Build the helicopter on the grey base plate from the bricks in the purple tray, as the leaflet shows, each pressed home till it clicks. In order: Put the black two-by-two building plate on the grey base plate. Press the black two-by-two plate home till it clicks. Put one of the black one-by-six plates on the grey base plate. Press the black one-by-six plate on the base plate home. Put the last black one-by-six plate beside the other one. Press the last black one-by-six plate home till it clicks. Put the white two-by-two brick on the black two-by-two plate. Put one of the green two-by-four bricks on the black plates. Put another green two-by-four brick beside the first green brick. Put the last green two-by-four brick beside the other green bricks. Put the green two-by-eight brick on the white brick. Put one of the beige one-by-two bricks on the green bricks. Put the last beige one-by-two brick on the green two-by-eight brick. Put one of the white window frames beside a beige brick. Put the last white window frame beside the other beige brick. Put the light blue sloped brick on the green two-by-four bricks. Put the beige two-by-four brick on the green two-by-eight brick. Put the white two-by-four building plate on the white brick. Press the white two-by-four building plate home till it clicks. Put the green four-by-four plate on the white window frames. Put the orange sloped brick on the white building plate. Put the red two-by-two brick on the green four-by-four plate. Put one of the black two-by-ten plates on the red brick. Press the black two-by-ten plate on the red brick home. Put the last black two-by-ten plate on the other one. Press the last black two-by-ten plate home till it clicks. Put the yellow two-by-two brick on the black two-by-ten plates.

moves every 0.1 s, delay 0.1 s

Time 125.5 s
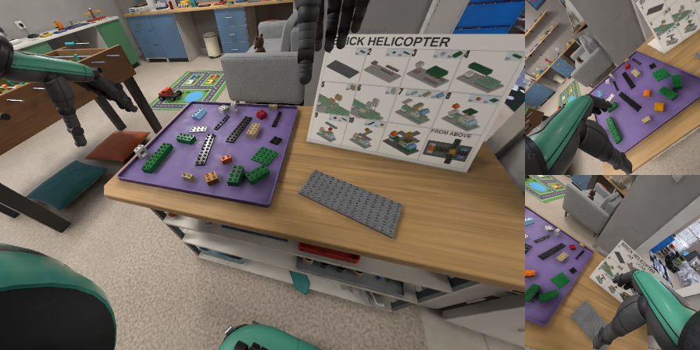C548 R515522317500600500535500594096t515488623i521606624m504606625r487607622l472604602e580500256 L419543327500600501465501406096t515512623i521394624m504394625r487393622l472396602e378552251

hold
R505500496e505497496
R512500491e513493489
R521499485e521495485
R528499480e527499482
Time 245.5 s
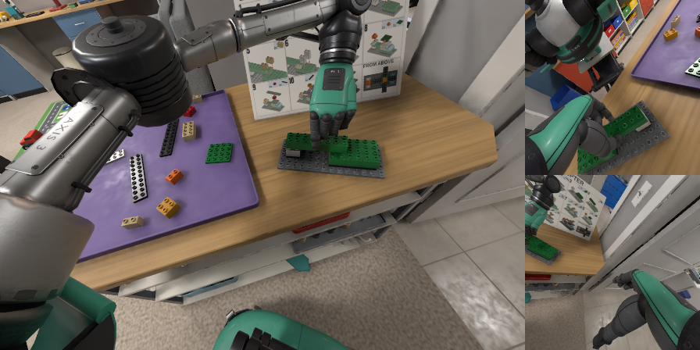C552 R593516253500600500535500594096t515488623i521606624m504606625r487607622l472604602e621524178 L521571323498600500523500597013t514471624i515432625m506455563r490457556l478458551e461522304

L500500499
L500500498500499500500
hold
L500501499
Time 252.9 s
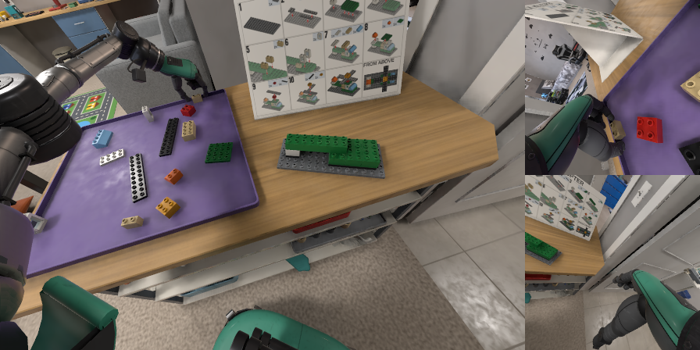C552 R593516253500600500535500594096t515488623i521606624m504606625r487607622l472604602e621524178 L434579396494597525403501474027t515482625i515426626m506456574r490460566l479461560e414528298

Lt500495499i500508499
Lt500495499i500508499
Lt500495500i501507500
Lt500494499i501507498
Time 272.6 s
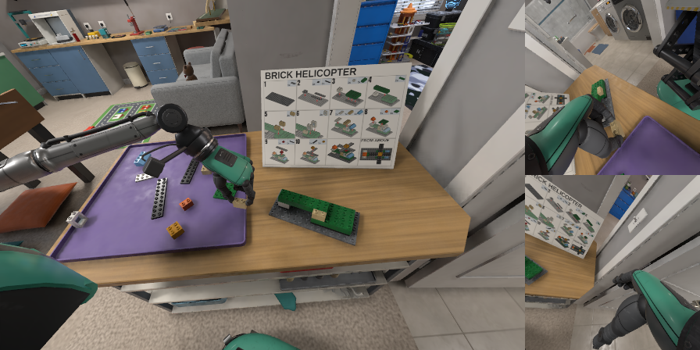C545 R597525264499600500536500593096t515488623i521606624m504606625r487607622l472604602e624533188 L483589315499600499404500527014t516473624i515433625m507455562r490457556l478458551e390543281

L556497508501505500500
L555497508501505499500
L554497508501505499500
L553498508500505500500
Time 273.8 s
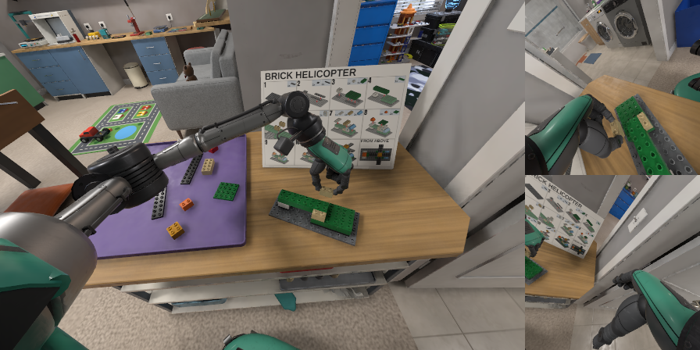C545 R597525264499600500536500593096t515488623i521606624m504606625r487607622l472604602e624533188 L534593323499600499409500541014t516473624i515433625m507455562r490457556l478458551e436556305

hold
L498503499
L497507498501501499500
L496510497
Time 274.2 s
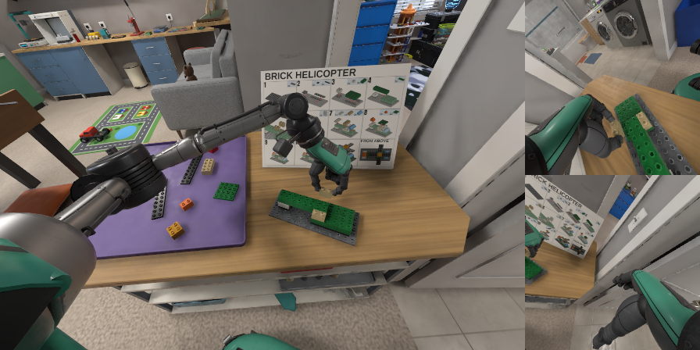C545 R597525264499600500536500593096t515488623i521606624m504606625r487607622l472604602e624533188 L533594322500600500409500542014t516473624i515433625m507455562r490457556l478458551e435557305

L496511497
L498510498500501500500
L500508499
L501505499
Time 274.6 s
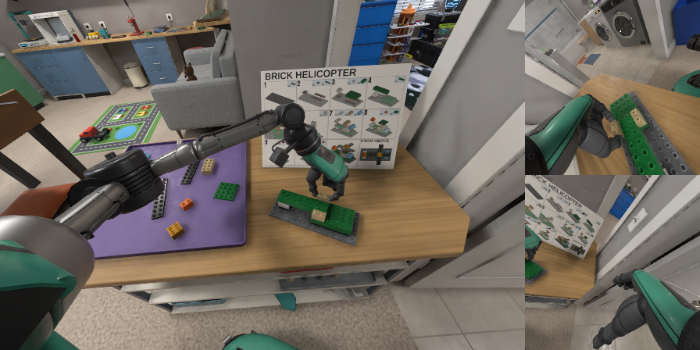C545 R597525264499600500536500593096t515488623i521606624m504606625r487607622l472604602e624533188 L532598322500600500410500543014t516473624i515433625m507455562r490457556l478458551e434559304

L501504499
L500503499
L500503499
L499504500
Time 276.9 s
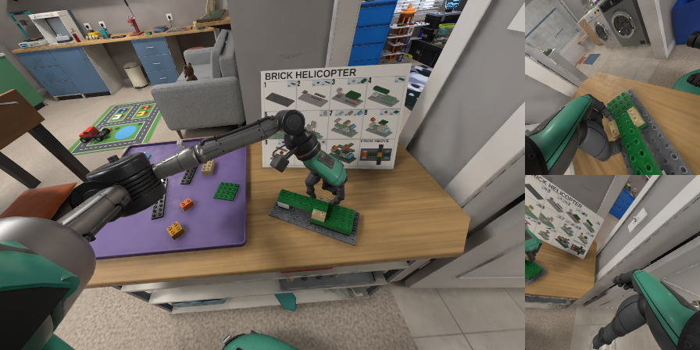C545 R597525264499600500536500593096t515488623i521606624m504606625r487607622l472604602e624533188 L532601321500600500410500543023t516479624i515427625m507456564r490458557l478459551e434560304

L500487500t500502500i501496500m499500506r500501504l501501504
L498481501500499500500i500502500m499500506r500500503l501501506
L489479507500494500500i499504500r500500502
L479482514500489500500t500499500i500501500m500500504r500500504l500501504e477489499
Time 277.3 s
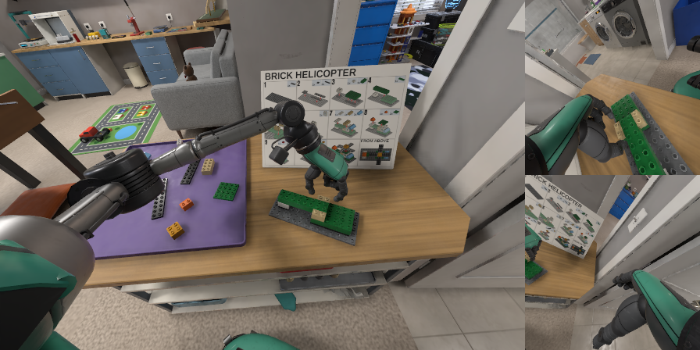C545 R597525264499600500536500593096t515488623i521606624m504606625r487607622l472604602e623533188 L531595322500600500409500541028t515482624i516422625m506456572r490460562l479460557e434559304

L470488519500485500500t500501500i499500500r500500502l500500502
L465495522500482500500r500500502l500500501
L464499524500481500500r500500502
L464500524500481500500
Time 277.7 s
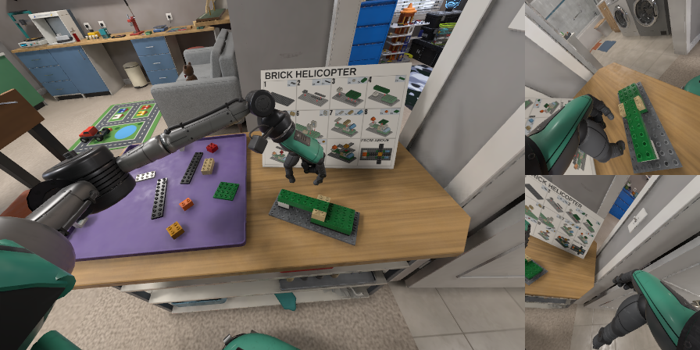C545 R597525264499600500536500593096t515488623i521606624m504606625r487607622l472604602e624533188 L518591330501600501402500518028t515483624i515423625m506456574r490460565l478461559e422555302

L464501523500481500500r500500501
L464501523500482500500
L464501523500482501500
L464500524500481501500e477489487
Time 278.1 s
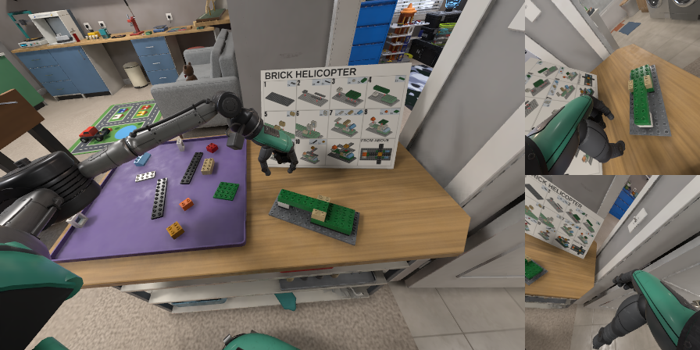C545 R597525264499600500536500593096t515488623i521606624m504606625r487607622l472604602e624533188 L503591341501600501400501491029t515483624i515423625m506456574r490460566l478461559e409553296

L464500524500481500500e478488487
L464500523500481500500
L464501523500482500500
L464500524500482500500
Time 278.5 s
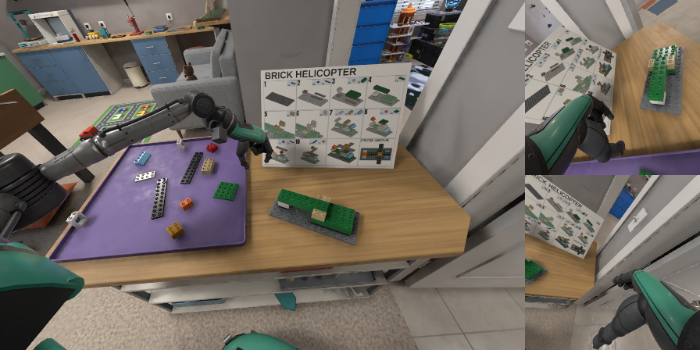C545 R597525264499600500536500593096t515488623i521606624m504606625r487607622l472604602e624533188 L487591351500600500407500463029t515483624i515423625m506456574r490460566l478461559e400548291

L463501524500481501500
L463500524500481501500
L464500523500481500500
L464500523501481500500
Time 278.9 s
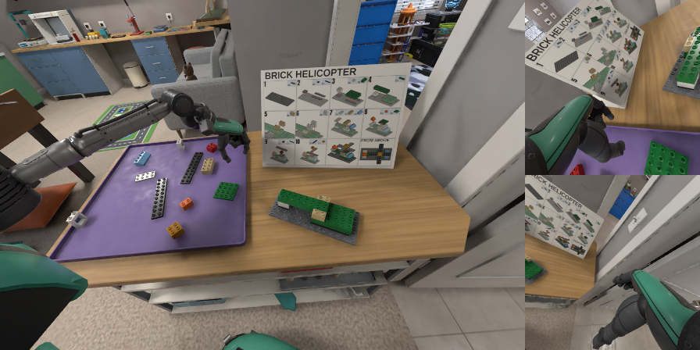C545 R597525264499600500536500593096t515488623i521606624m504606625r487607622l472604602e624533188 L471591361500600500421500439029t515483624i515423625m506456574r490460566l478461559e395545286

L464500523501482501500
L464500524500482501500
L464500524500481500500
L464500524500481500500
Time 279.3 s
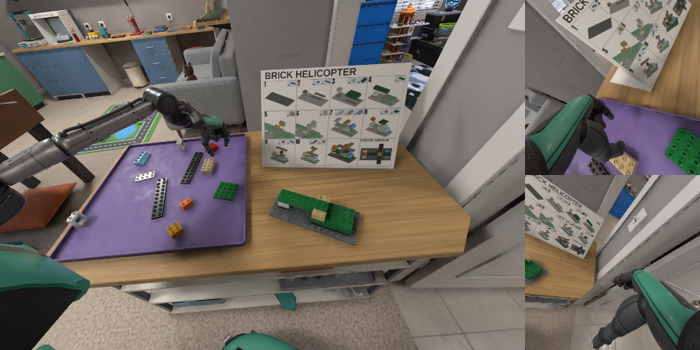C545 R597525264499600500536500593096t515488623i521606624m504606625r487607622l472604602e624533188 L455592371500600500441500419029t515483624i515423625m506456574r490460566l478461559e392544283

L464500523501481500500
L464500523501481501500e501497502
L464500524500482501500e503497504
L465500524500482501500
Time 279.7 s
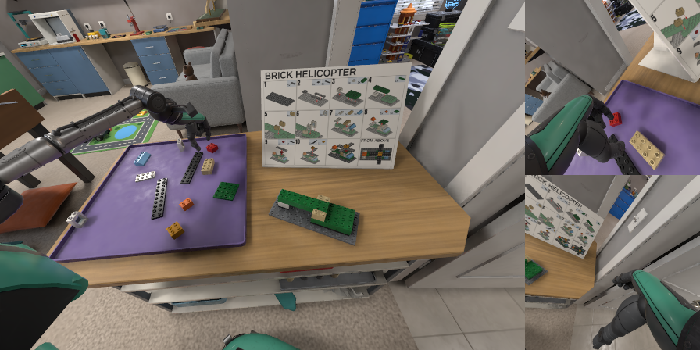C545 R597525264499600500536500593096t515488623i521606624m504606625r487607622l472604602e624533188 L440592381500600500466500406029t515483624i515423625m506456574r490460566l478461559e391543283

L465501524501481500500
L464500524501481500500
L464500523500481501500
L465501523500482501500
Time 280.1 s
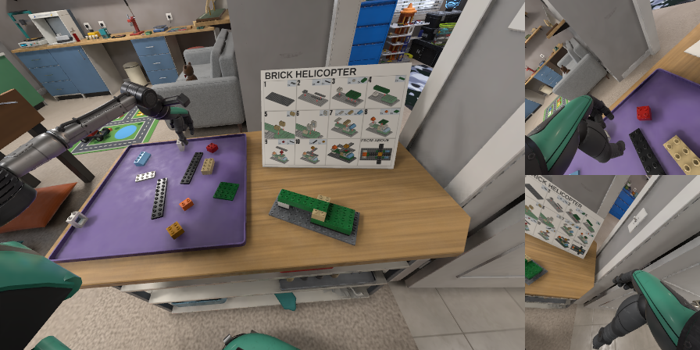C545 R597525264499600500536500593096t515488623i521606624m504606625r487607622l472604602e624533188 L422592393501600499497499400029t515483624i515423625m506456574r490460566l478461559e395544287

L469502521501484501500
L474504518501486501500
L484507511501491501500
L493509505501496501500
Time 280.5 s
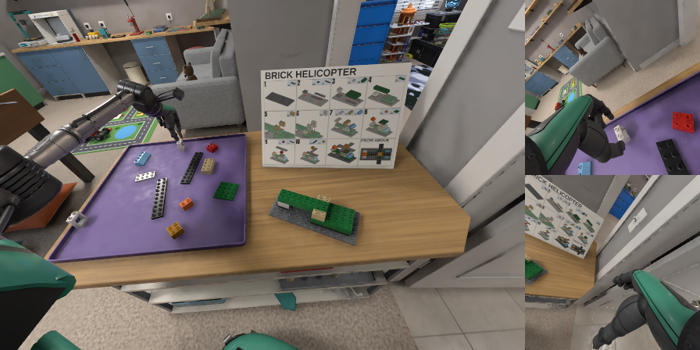C545 R597525264499600500536500593096t515488623i521606624m504606625r487607622l472604602e624533188 L411594400500600499516499401029t515483624i514423625m506456574r490460566l478461559e400545291

L498506501
L499502500
L500500500500500500500
L500500500
hold
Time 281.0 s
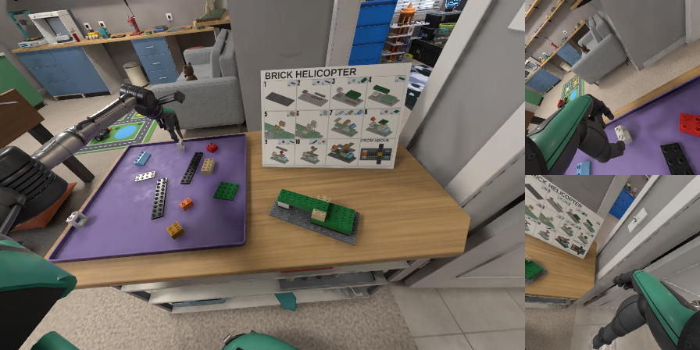C545 R597525264499600500536500593096t515488623i521606624m504606625r487607622l472604602e624533188 L410596400500600500518500402029t515483624i514423625m506456574r490460566l478461559e401546292

L500500499
L498503498500499500500
L496507497
L497511498500499500500
L499513499
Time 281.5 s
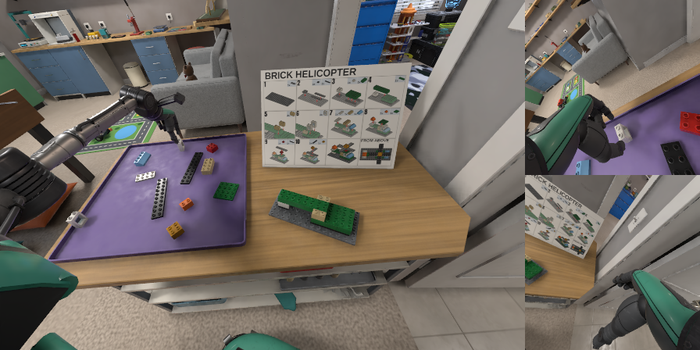C545 R597525264499600500536500593096t515488623i521606624m504606625r487607622l472604602e624533188 L410598400500600500518500402029t515483624i514423625m506456574r490460566l478461559e400547291

L500511500
L500508500
hold
hold
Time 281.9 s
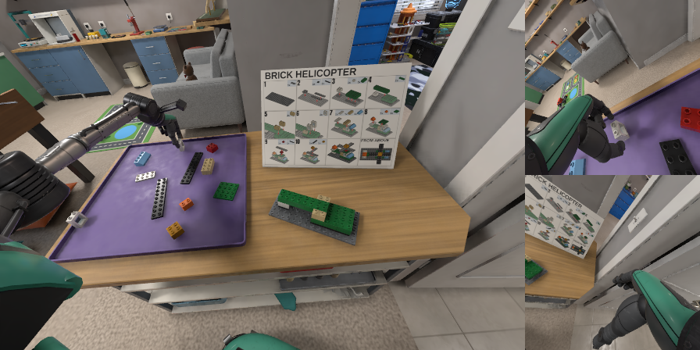C545 R597525264499600500536500593096t515488623i521606624m504606625r487607622l472604602e624533188 L409602400500600500519500402029t515483624i514423625m506456574r490460566l478461559e401548291

Lt500498500i501503500
Lt500496500i501505500
Li500505500
Lt500496500i500504500
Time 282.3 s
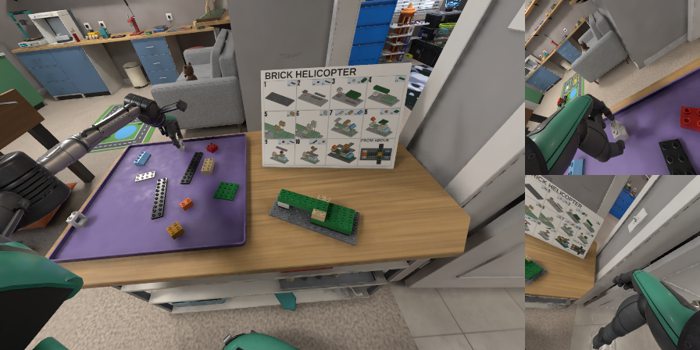C545 R597525264499600500536500593096t515488623i521606624m504606625r487607622l472604602e624533188 L409603400500600500519500402025t515481624i515426625m506456574r490460566l478461559e401548291

Lt500497500i500504500
Lt500497500i500504500
Lt500497500i500504500
Lt500497500i500504500
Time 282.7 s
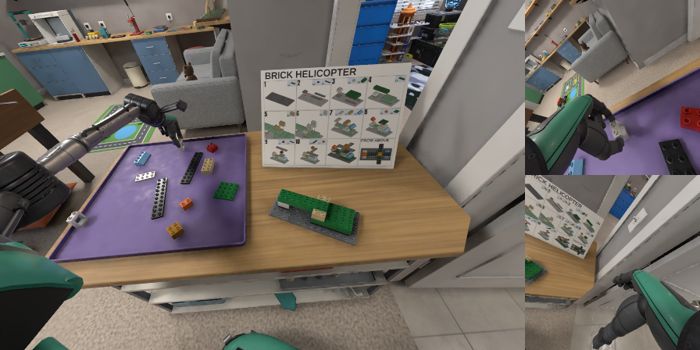C545 R597525264499600500536500593096t515488623i521606624m504606625r487607622l472604602e624533188 L409603400500600500519500402019t516477624i515431625m506456574r490460566l478461559e401548291

Lt500497500i500504500
Lt500496499i501505499
Lt501481495i503519494m500500497r500500498l501500498
Lt503468489i505531487r500500497
Lt503464486i505534484m500500497r500500497l501500497
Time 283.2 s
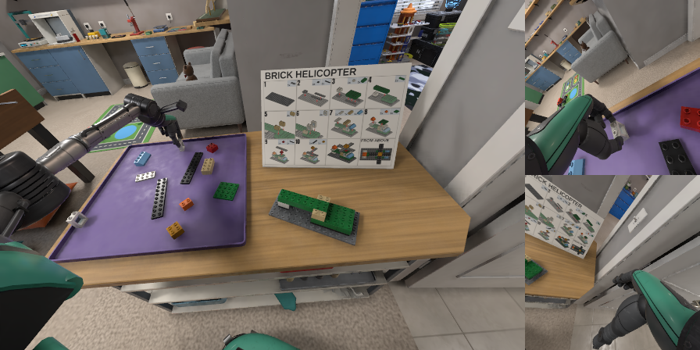C545 R597525264499600500536500593096t515488623i521606624m504606625r487607622l472604602e624533188 L409603400500600500519500402015t515475624i516434625m506456572r490460565l479461558e401548291

Lt504464485i506534484m500500497r500500497
Lm500500497r500500497l501500498
Li506535484m500500497r500500497l500500498
Lm500500497r500500497l500500498
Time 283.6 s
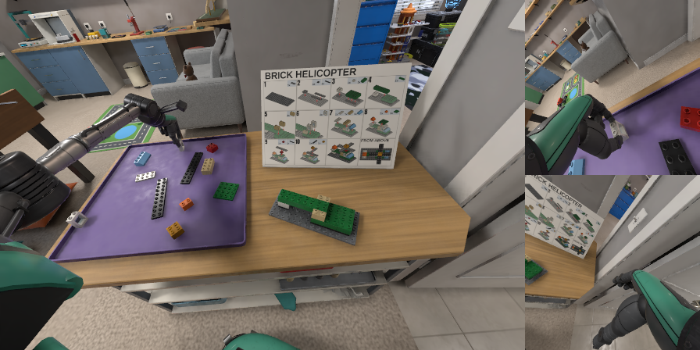C545 R597525264499600500536500593096t515488623i521606624m504606625r487607622l472604602e624533188 L409603400500600500519500402014t515474624i515434625m506456569r490460561l479461555e401548291

L500498500
L500490500m500500497r500499497l500499498
L502480499500499500500
L507471495500498500500m500500497l500499498
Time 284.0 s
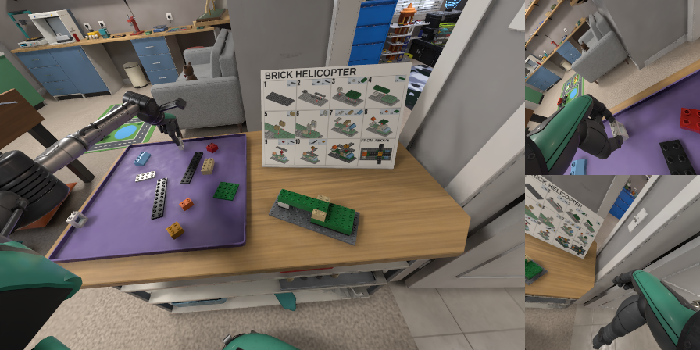C545 R597525264499600500536500593096t515488623i521606624m504606625r487607622l472604602e624533188 L410598399500600500519500402014t515473624i515434625m506456565r490460558l479460553e400547291

L515468490500497500500
L528473482500495500500m500499498r500499499l500499499e490489493
L539481475500492500500e491491493
L545490471499491500500
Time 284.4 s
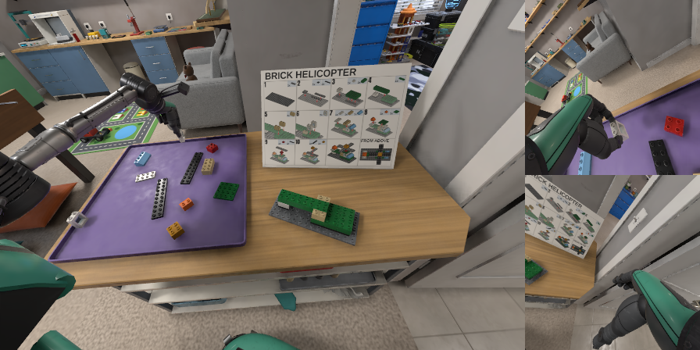C545 R597525264499600500536500593096t515488623i521606624m504606625r487607622l472604602e624533188 L418588394500600501525501403014t515473624i515434625m506455563r490459557l478459552e397544289

L548495470499491500500r499499499l500499499
L548498470499490500500
L548498470499490500500
L548497469499491500500
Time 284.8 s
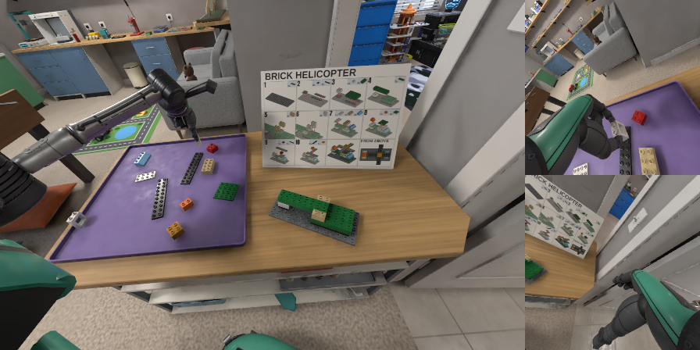C545 R597525264499600500536500593096t515488623i521606624m504606625r487607622l472604602e624533188 L438586382500600501539501408014t515473624i515434625m506455563r490458556l478458551e397544289

L549497469499491500500e516504513
L549497470499491500500
L549497470499490500500
L548498470499490500500
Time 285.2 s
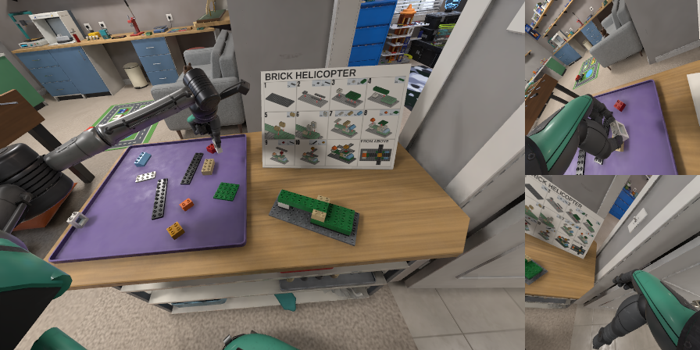C545 R597525264499600500536500593096t515488623i521606624m504606625r487607622l472604602e624533188 L459584369500600501551501414014t515473624i515434625m506455563r490458556l478458551e403546294

L548497470499491500500
L549497470499491500500e536507518
L550497470499491500500e538497519
L549498469499491500500e537476520
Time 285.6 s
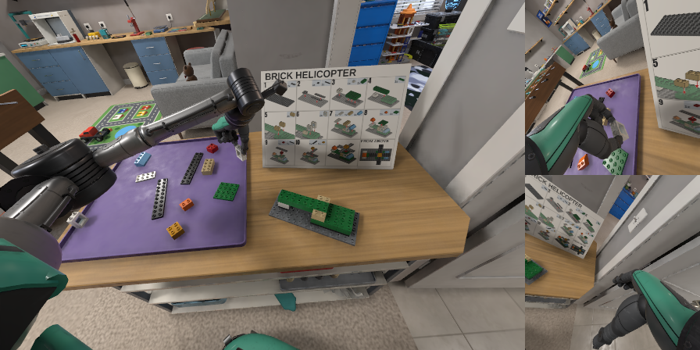C545 R597525264499600500536500593096t515488623i521606624m504606625r487607622l472604602e624533188 L480583356500600500563500422014t515473624i515434625m506455563r490458556l478458551e416550301

L548497469499490500500e538461519
L547496470499490500500e543458516
L546496471499490500500e547463511
L547496471499491500500e550468506
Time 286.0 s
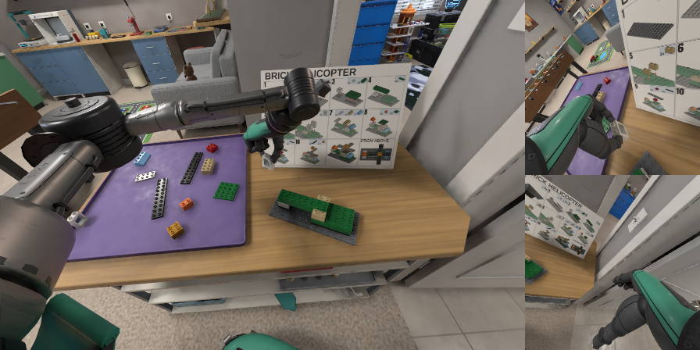C545 R597525264499600500536500593096t515488623i521606624m504606625r487607622l472604602e624533188 L500582343500600500573500432014t515473624i515434625m506455563r490458556l478458551e433536309

Re501498498 L547496470500491500500e553473500
L546497470500491500500e553479496
L545496471499491500500e552484492
L543497473499492500500e548488489
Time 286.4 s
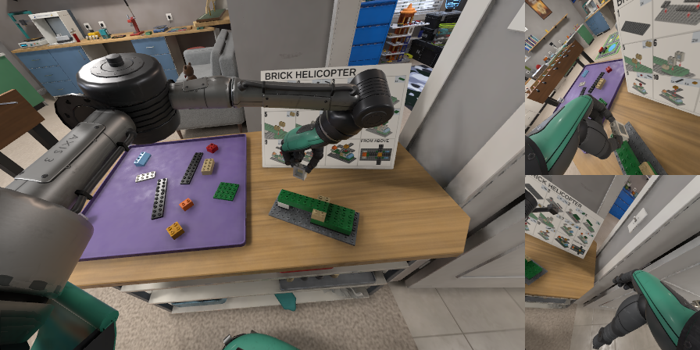C545 R597525264499600500536500593096t515488623i521606624m504606625r487607622l472604602e624533188 L520581330499600500582501443014t515473624i515434625m506455563r490458556l478458551e455525309

L539498476500492499500e544490487
L535501478500493499500e539491485
L530504481500494500500e535490483
L520512487500496500500
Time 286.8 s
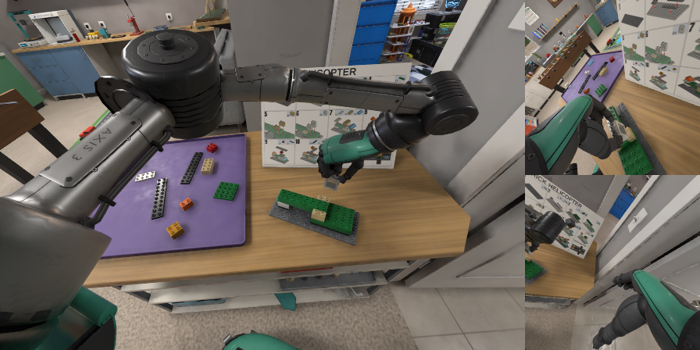C545 R597525264499600500536500593096t515488623i521606624m504606625r487607622l472604602e623533188 L537581320499600500588500452014t515473624i515434625m506455563r490458556l478458551e474520304

L510519494
L503521498e503517501
L500519500e500518503
L500514500500500499500
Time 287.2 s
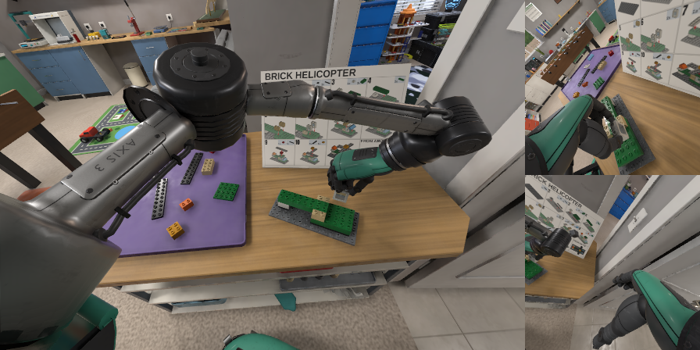C545 R597525264499600500536500593096t515488623i521606624m504606625r487607622l472604602e624533188 L541589317499600500589501455014t515473624i515434625m506455563r490458556l478458551e482523301

L500510500
hold
hold
hold
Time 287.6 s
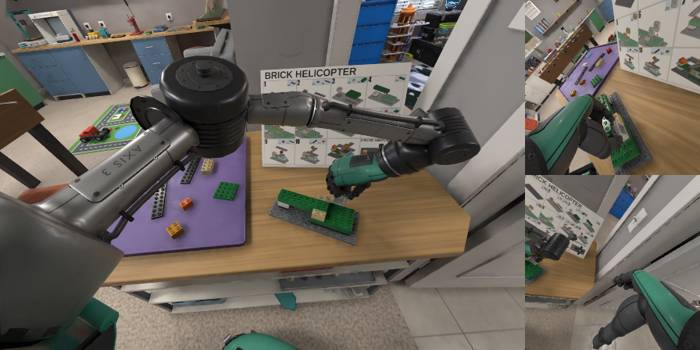C545 R597525264499600500536500593096t515488623i521606624m504606625r487607622l472604602e624533189 L541592317500600500589500455014t515473624i515434625m506455563r490458556l478458551e482527301

L500500499
hold
L499502500500499500500
L498504500500498500500
L497505499500498501500
L497504499
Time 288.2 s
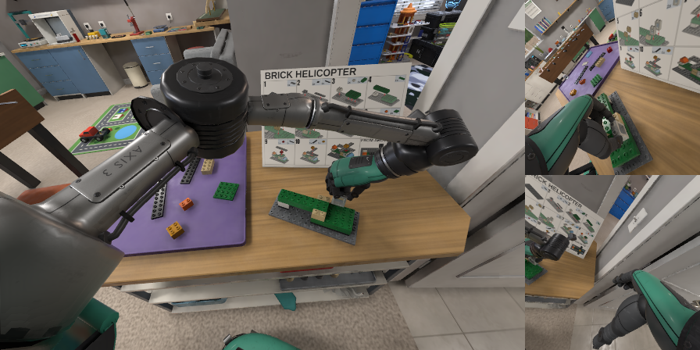C545 R597525264499600500536500593096t515488623i521606624m504606625r487607622l472604602e624533188 L540593317500600500590500456014t515473624i515434625m506455563r490458556l478458551e482528301

L498503499500499500500
L498503499e501495499
Le501496499
L500501500
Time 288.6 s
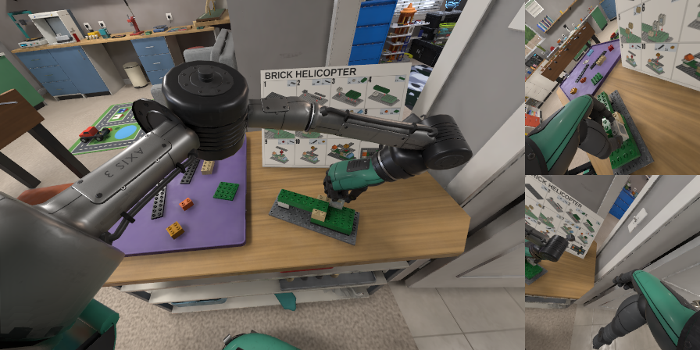C545 R597525264499600500536500593096t515488623i521606624m504606625r487607622l472604602e624533188 L540595317499600500591500458014t515473624i515434625m506455563r490458556l478458551e482527301

hold
hold
L500499500
L499497500
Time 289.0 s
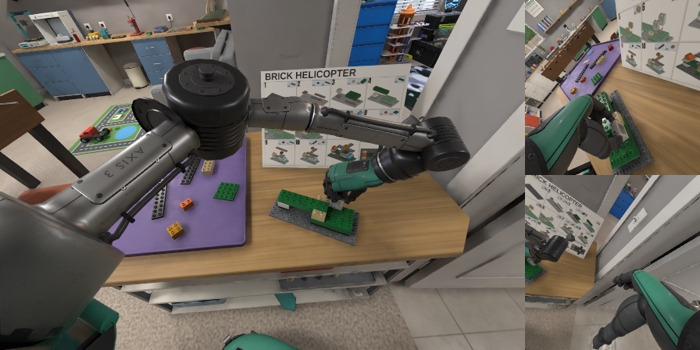C545 R597525264499600500536500593096t515488623i521606624m504606625r487607622l472604602e624533188 L540595317499600500591500458014t515473624i515433625m506455563r490458556l478458551e482527302

L499497501
L499499501500499500500
L500501501
L500502500
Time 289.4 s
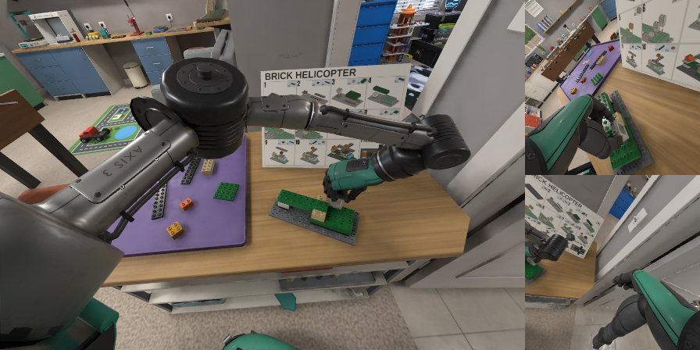C545 R597525264499600500536500593096t515488623i521606624m504606625r487607622l472604602e624533188 L539594317500600500591500458014t515473624i515433625m506455563r490458556l478458551e482527302

L500502500
hold
hold
L500502500
